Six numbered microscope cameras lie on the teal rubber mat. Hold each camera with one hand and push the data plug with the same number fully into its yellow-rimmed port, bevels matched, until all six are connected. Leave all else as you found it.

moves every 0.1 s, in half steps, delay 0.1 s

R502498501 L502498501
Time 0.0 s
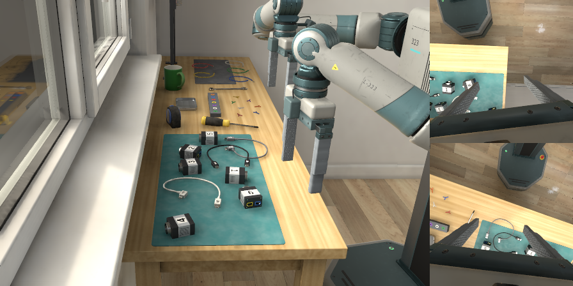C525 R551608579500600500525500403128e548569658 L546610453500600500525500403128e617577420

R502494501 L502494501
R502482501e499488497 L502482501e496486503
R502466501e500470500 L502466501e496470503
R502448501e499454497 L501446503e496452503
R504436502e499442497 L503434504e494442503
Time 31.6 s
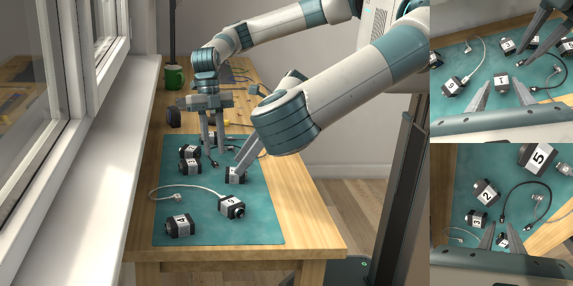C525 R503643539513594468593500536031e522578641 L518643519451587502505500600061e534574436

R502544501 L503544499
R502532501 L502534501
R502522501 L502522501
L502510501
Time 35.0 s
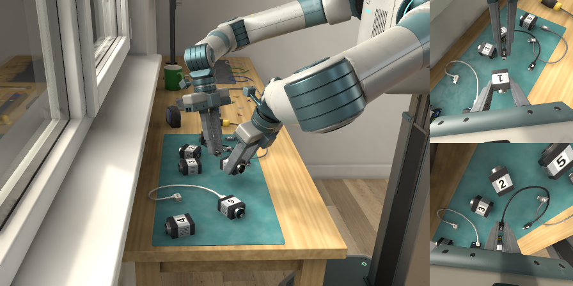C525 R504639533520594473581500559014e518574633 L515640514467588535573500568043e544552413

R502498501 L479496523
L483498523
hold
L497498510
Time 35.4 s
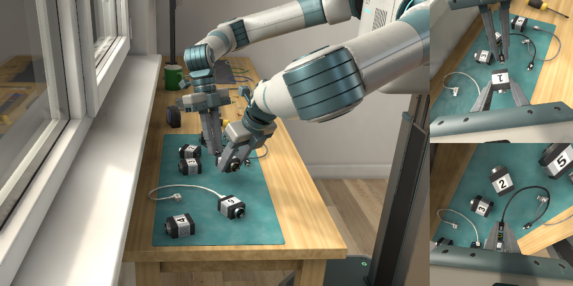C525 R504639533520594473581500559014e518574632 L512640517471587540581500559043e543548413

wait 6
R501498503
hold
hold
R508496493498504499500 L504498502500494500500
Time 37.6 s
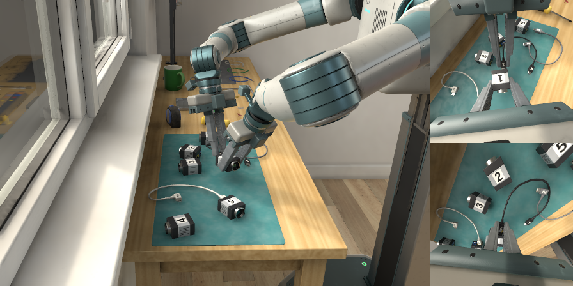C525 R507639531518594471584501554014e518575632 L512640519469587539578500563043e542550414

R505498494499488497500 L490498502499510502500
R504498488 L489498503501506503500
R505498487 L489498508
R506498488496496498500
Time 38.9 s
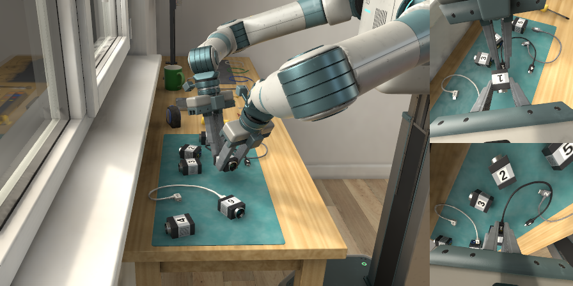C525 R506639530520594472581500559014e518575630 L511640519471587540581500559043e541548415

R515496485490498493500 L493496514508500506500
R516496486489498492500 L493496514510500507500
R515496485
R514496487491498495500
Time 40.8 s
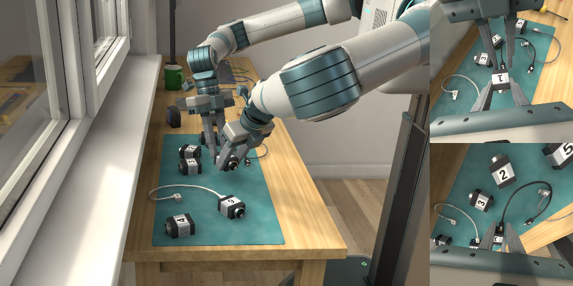C525 R507639530521594472581500559028e518575630 L511640519471586541581500559043e542548414

R480468530499498502500
R476460542498490504500 L501500498
R485462542492468511500 L496510487
R499474536485444519500 L490524472498498499500
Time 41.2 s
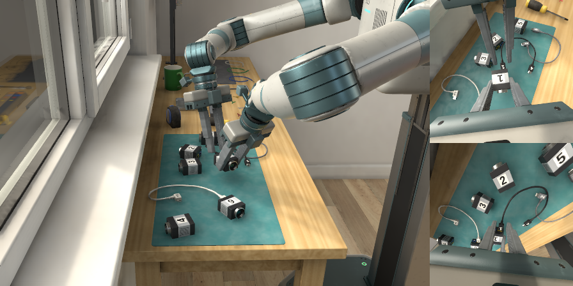C525 R504635533521594472580500560028e517573633 L511640519471586541581500559043e542548414

R518486525479416527500 L490540468
R532496517473396535503 L492550473
R538502513471384539500 L496548482
R541506512471378543500 L497540492500500500518
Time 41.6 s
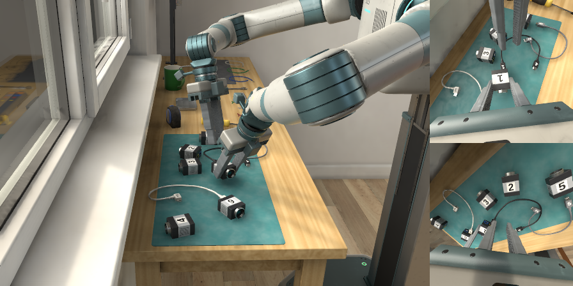C525 R505632538519594471553515583031e519571638 L509645515471587540581500559043e544550412

R543506513470376545500 L499524497
R544506512471374546500
R544506512471374546500e512498529
R544504512471374546500
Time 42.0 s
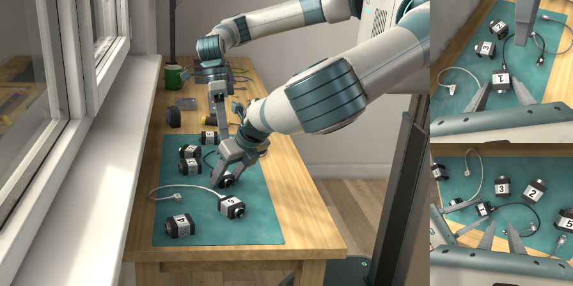C525 R511633539518593468488534593031e521572643 L509650513471587540581499559061e544553412

R544504512472376549500
R544504512472376549500
R544506512473376551500
R542504511474376550500
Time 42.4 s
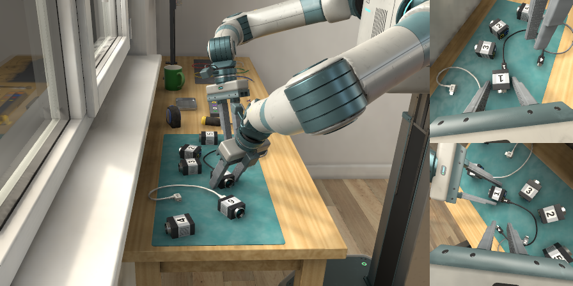C525 R517634541516593466427534559031e523572647 L509650513471587540581499559061e544553412

R542506511476378551500
R539504511477384549500e508492524
R534504509481404540500e505490521
R526502507486428531500
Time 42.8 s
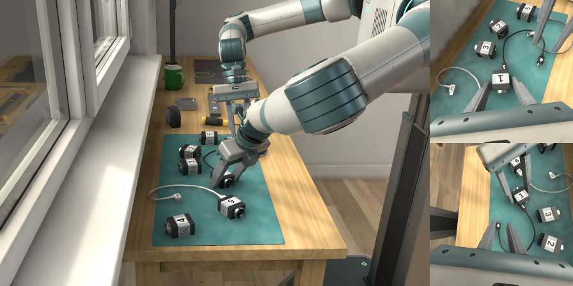C525 R523635542514592463401515499031e524572651 L509650513471587540581499559061e544553412

R516500504491456518500
L503500499
hold
hold
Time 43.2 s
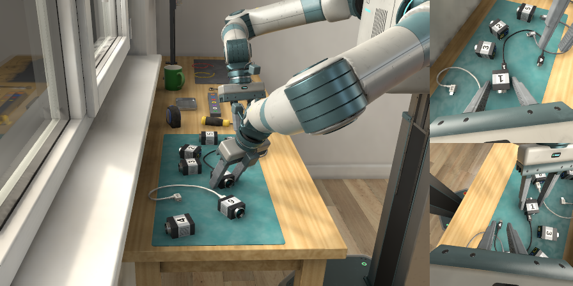C525 R526636543513591462405500468031e525570653 L509650513471587540581500559061e544553412

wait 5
R503498499
hold
hold
R504498500500514500500 L502488501
R504500500500526500500 L502474501
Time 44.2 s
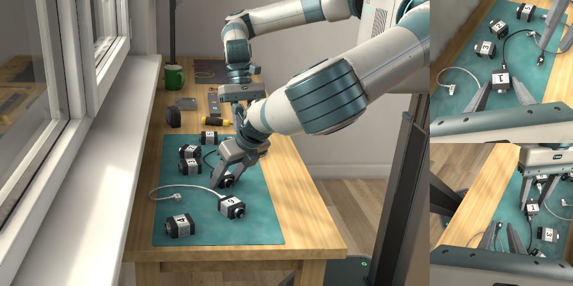C525 R526636543514591462406500467031e525570653 L509650513471587540581500559061e544553412

R505508503500536500500 L502448501
R505516503499536502500 L500428496499496497500
R505520503499526502500 L491426475498484490500
R504520502 L478436448498468478500
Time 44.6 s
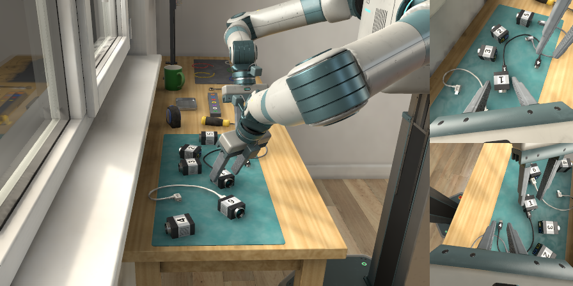C525 R527637543507591460401500483031e527573654 L509643513471587540580499560061e544549411

L461458410496444464500
L446478379494422452500
L436492356491406448500
L432496345488396446500
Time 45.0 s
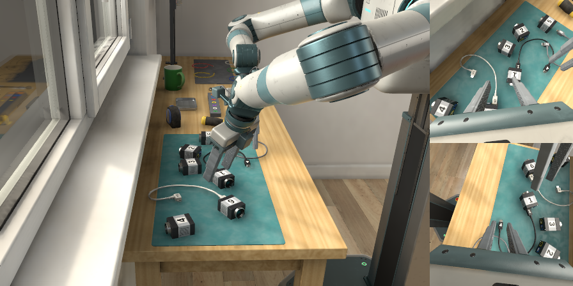C525 R527639543505591459401500487031e528575655 L502637500477592530559488580061e546539408

L432496340483392450500
L432496340481392454500
L438498348477396461500
L444502362476404469500
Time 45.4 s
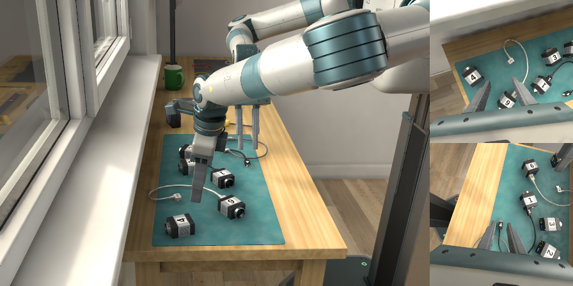C525 R527640543505591459401500487031e528575655 L491637476490599514504487599061e547534407

L457508396480426478500
L471514431484450487500e476502524
L486518461490472493500
L494518481
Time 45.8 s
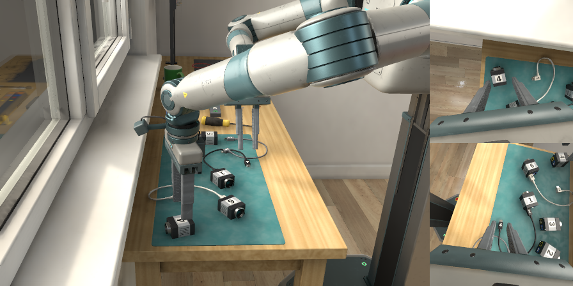C525 R527640543505591460401500487031e528575655 L484639460500600502465498594061e545534410

hold
hold
hold
hold
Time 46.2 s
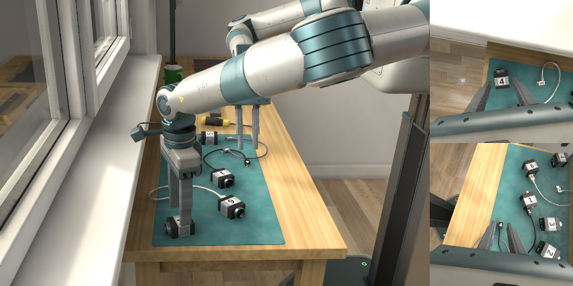C525 R527640543505591459401500487031e528575655 L484641458501600500462500592061e543534411

hold
R502510501 L504508502499502502500
R502522501 L504520502
R504538502 L504536502
R504548502 L502546501
R502548501 L502548501
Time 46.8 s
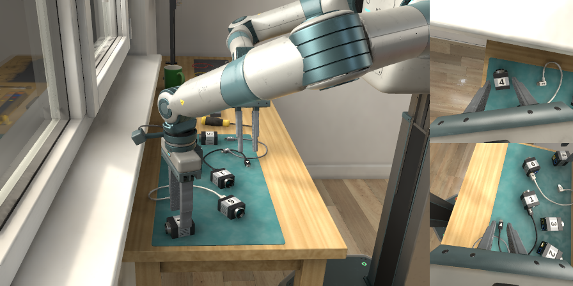C525 R527642543505591460401500487031e529577655 L484643458500600500462500593061e543536411

R502544501 L501544503
R502532501 L503532504
R502522501 L502522501
R502512501
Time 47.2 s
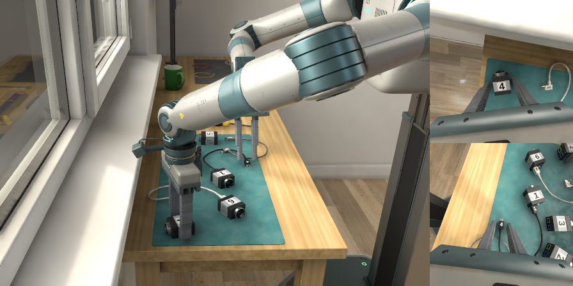C525 R527649543505591459401500487031e531581655 L484650459500600500462500593061e542540413

hold
hold
R502500501500500500469 L502500501500500500460
L502500501500500500460
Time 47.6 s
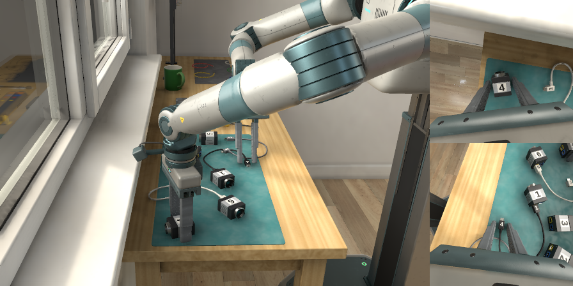C525 R527651543505591459401500487031e531582654 L484652458500600500462500593061e542541413

L502500501500500500460
L502502501500500500490
L502500501500500500490
L502500501500500500490
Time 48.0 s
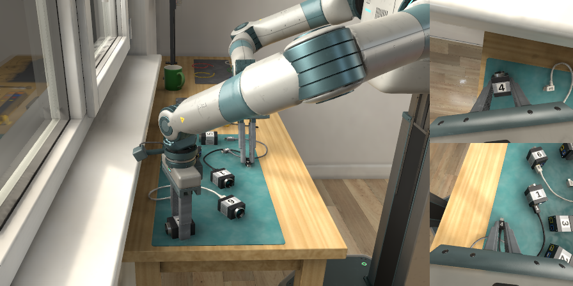C525 R527651543506591459401500487014e531582655 L484652459500600500462500593043e542541413

R500500500502502501500
hold
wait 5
R499490502 L502490501
R499476502500500500500e491482500 L502476501e497484501
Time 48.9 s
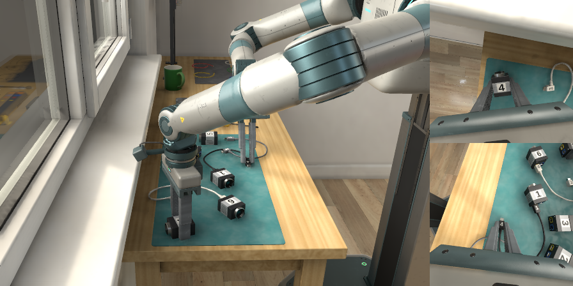C525 R527651543505591460401500487014e531582654 L484652459500600500462500593043e542541413

R500454500499502497500e487472502 L501452503
R500438500497508492500e487466507 L503432511503496504500
R497436501492522480500e498474517 L509434530511484510500
R493440501487538464500e508484527 L515448553519472519500
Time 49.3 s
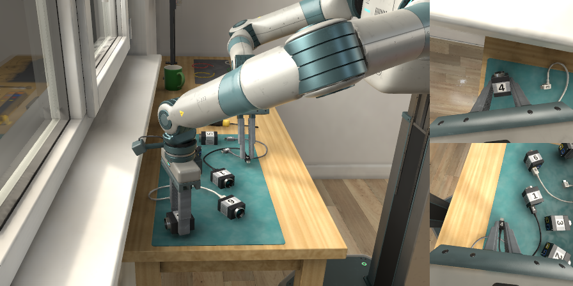C525 R527646543506591460401501489014e529579655 L484647459500600500462500593043e542537412

R489448499484554449500 L518466577531456527500
R485452499483564437500 L521476599540446532500
R483452498485568429500 L525482612549440532500
R482452500486566423500 L529482617556438531500
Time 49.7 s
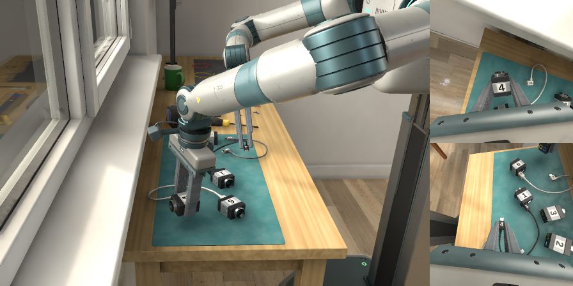C525 R525638543515586451403523511014e531577659 L486641468487599511447484583043e548536406

R482450500489564417500 L530482620561440530500
R481452501493562415500 L530482620565440527500
R479450501496558412500 L530480620569444523500
R481450501501554412500 L531478618572446522500e559620481
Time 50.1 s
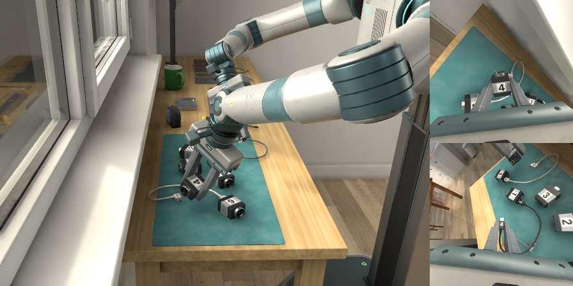C525 R522631543529573439430560538014e535579663 L490639485465589530429454554043e557545400

R481452501503548413500 L529478612572452517500
R483452502505542417500 L528478605571456515500
R484454501506538420500 L527478600570462512500
R483456502509534419500 L527478595569466511500
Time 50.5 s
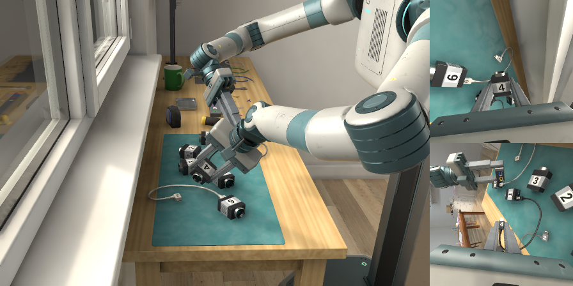C525 R519624543541557429475582552014e536581663 L494636502447570548425435513043e565563397

R483456502511530418500 L528478594571468510500e572646531
R483454502512526412500 L530478597577470509500e573646542
R482452504514524408500 L533476601579472508500e577650556
R482452504517520407500 L533474601579478505500e585654570
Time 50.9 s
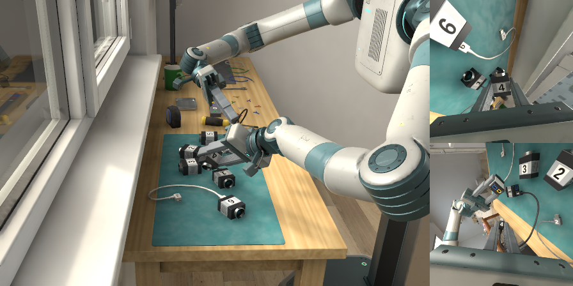C525 R516617543550541424520580556014e535582661 L498633517435548559429434476043e575584401

R482458504518516414500 L532470589570482505500e589648576
R483474498515510433500 L528466571550488504500e574616566
R488490494510506455500 L523462551532492503500
R491504491 L516466533
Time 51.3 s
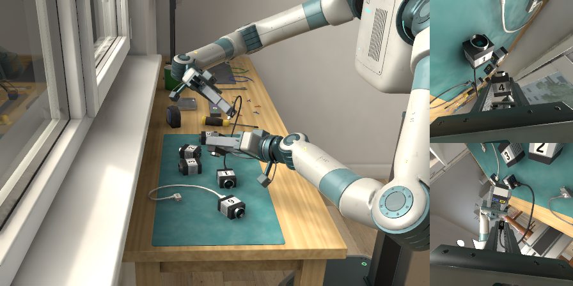C525 R513611544557523421558557558014e533582658 L503629531428523565434447446043e587606410

R496508491 L509472521
R498508495
R501504498501500498500
L504496502
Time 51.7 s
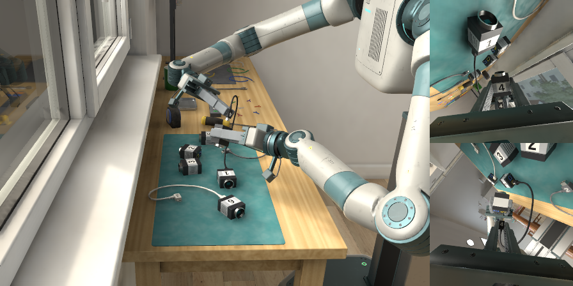C525 R512612542558518421564550559014e532584655 L504625535427518565436451441043e590611414

hold
hold
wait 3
R498506495495502504500 L502498501505498496500
R494512490494502508500 L504498502508498493500
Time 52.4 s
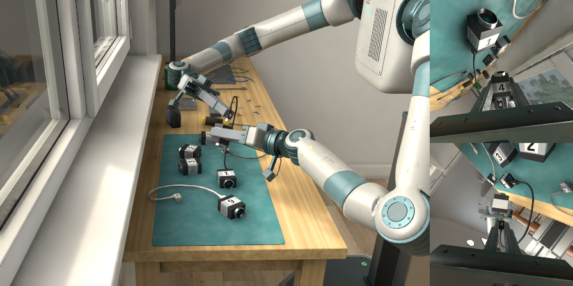C525 R512612542558518421564549559014e532584655 L505624535427518565436451441043e590611414

R492518489491504509500 L504498502509498491500
R494516490 L505498503
R497512492495502504500
R504506493 L504496502
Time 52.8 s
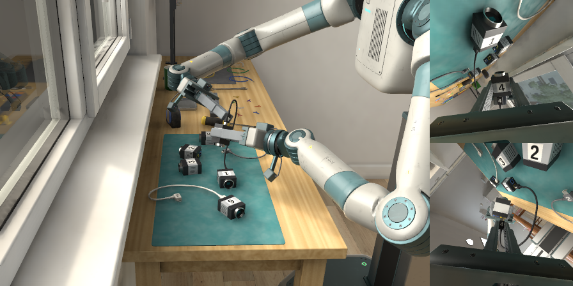C525 R511615541557517419563554556014e533586653 L505624536427518565434456439043e590611415

R507502495
R510502494
R512504499
R512508504
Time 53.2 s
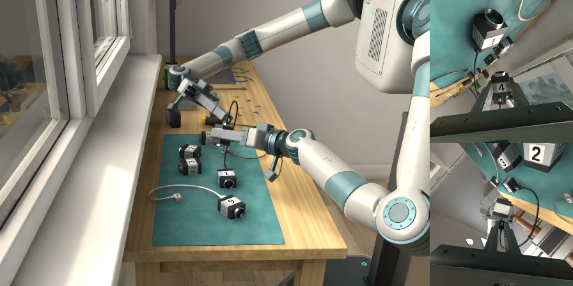C525 R511615540556517419563555555014e533587653 L505625535427519565434456439043e591611414

R510508507504500497500 L500492504499500502500
R508508506507498495500 L500490504495500504500
R503506499510498494500 L498488504494502508500
R500504496511496492500 L498486504493502510500
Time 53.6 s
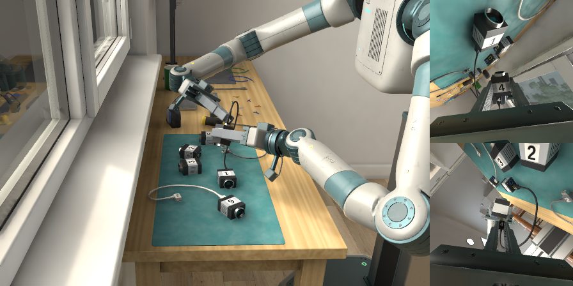C525 R512616541556517419564553556014e534587654 L505625536427519565434455440043e590611414

R498506490 L498484504
R497508489 L502484505
L503484508
hold
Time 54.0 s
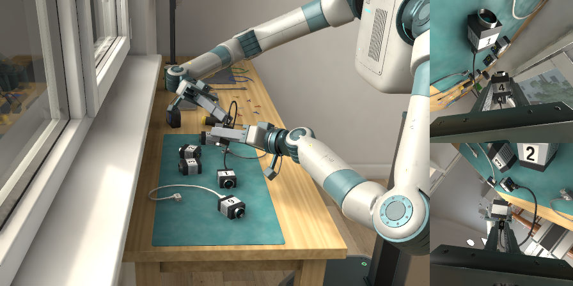C525 R511616540559517421564549559014e532586652 L505624535426520565436450442043e589610414

hold
L504486509504502502500
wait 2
R503508495504504505500 L506484510503500499500
R503510495505506507500 L506482510499498497500
R501512494507506508500
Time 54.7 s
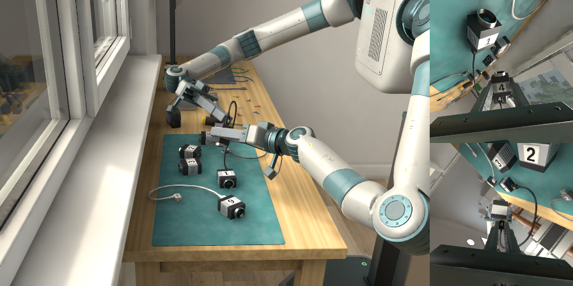C525 R511616540559517421564549559014e531586651 L505624535426520564436450441043e589610414

L506482510
R500512496504502502500 L506484510504502502500
R500512496500500500500 L505482512507504504500
R500512496497498496500 L505482512510506507500
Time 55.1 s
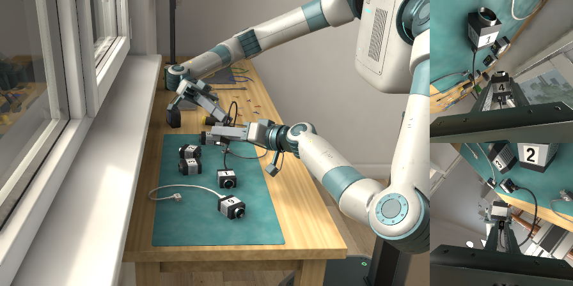C525 R511616540558519421564550559014e532585652 L505624535425522563436450441043e587610414

R500512496497498496500 L504482513511508508500
hold
L505482512506506505500
R504506497504504502500 L505486507504504502500
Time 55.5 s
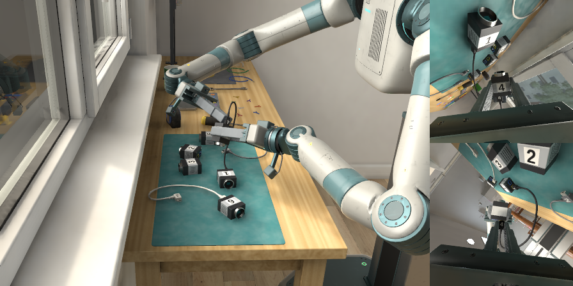C525 R511616540559516421564550559014e531587650 L505624536426520564436451441044e589610415

R503500499506504505500 L504490505502502501500
R504496500 L503494504
R505494503 L502498501
hold
